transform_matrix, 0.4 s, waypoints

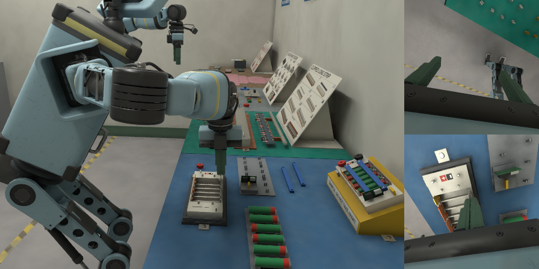R 413 -326 867, 5 -2 -100, 97 -22 5, 0. L 365 446 1071, 0 0 -100, 0 -100 0, 110. Base. Camera 220 -1155 1257, 16 93 -32, 99 -16 2
right matrix: 0.222 0.974 0.047 0.413 0.975 -0.222 -0.016 -0.326 -0.005 0.049 -0.999 0.867; gripper: 0.000
left matrix: 1.000 0.000 -0.001 0.365 0.000 -1.000 0.000 0.446 -0.001 0.000 -1.000 1.071; gripper: 0.110
base: 0.000 0.000 0.000

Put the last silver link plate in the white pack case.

right matrix: 0.223 0.974 0.047 0.413 0.975 -0.222 -0.016 -0.327 -0.005 0.050 -0.999 0.863
left matrix: 1.000 0.000 -0.001 0.365 0.000 -1.000 0.001 0.446 -0.001 -0.001 -1.000 1.071
